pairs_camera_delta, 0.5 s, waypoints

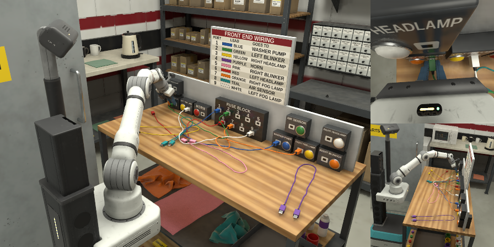R -74 -123 1975, 38 60 70, 71 30 -64, 17. Base. Camera 748, 0 -91 -41

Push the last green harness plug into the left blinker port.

position x=-1 y=+0 z=-1 grip=+15 | base forward=+0 left=+0 turn_left=+0.0
